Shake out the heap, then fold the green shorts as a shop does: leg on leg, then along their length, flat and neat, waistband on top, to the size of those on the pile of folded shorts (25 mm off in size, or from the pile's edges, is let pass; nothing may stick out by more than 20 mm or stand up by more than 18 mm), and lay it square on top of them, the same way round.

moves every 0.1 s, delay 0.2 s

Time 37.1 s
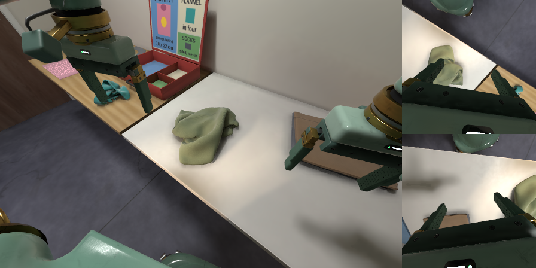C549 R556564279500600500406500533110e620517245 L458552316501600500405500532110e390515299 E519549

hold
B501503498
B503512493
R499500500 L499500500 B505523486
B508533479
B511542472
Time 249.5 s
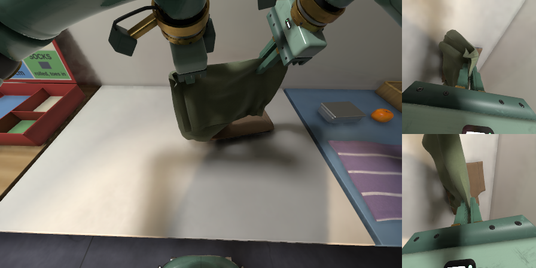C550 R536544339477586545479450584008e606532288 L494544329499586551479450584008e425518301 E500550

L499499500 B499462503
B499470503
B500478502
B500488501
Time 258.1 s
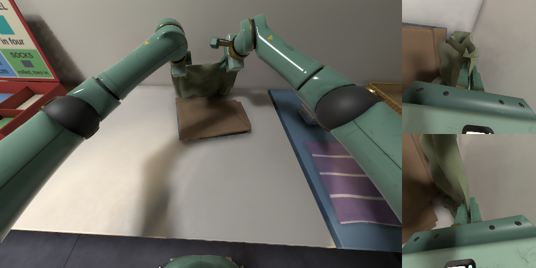C550 R524573401475571566487430570008e574548302 L481573393500571571487430570007e433555303 E500550

R503506483498500500500 L503505483498500499500
R503504486498500500500 L503503485
R502502489 L501502489499500500500
R501500493 L501500494
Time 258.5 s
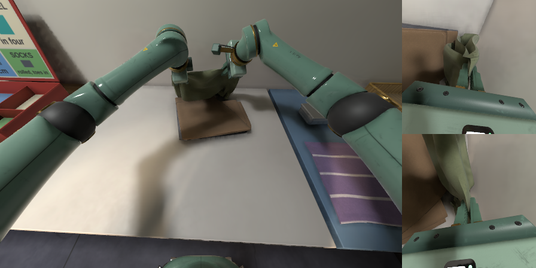C550 R525576394476573564487432572008e580551301 L482575386500573569487432572007e430557302 E500550

L501499498499500500500
R500499499499500500500 L500499499
hold
hold
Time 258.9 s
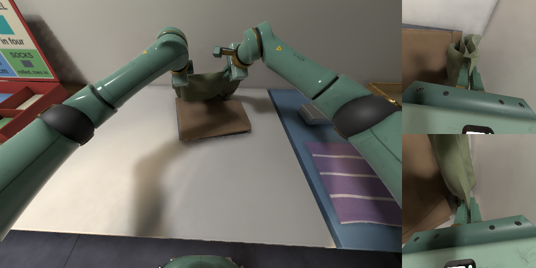C550 R526576392476573564487433573008e582551300 L482576384500574568487433573007e430557302 E500550

hold
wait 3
R500501496 L501501496
R501503492500499500500 L502503492
R503505488 L502505487
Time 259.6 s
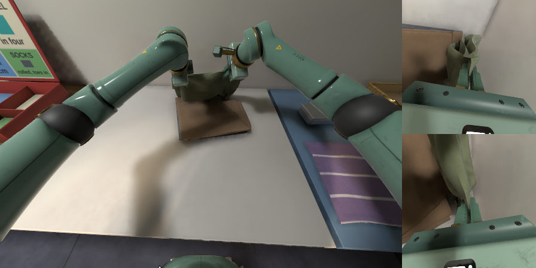C550 R526576391476574563487433573008e582551300 L483576383500574568487433573007e429558302 E500550

R503506485500499501500 L503506484
R503507483 L503507484
R503508483 L502508484
R502509484500499501500 L503509484500500500500
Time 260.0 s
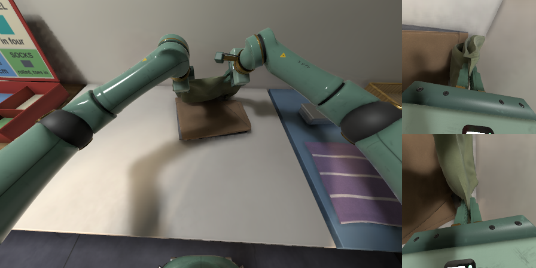C550 R527579385475573563487432572008e588554298 L484579377500573568487433573007e427561301 E500550

R502509485e511512492 L503508484
R503509485 L503508485
R503509484500500501500 L502509485501500500500
R502509484500499501500 L502510485
